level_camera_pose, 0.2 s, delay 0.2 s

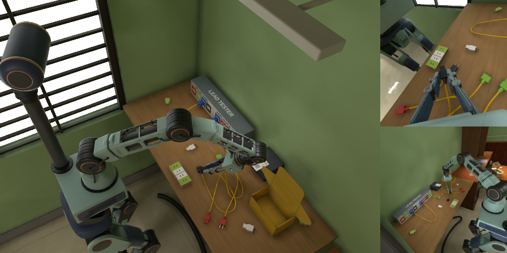R 103 1277 832, -63 75 22, 32 0 95, 21. Base. Camera 1378, 1 76 64, 100 -1 0
R526819458437575522532500595021 B500500500

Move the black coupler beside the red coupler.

R526817446435575488482500598000
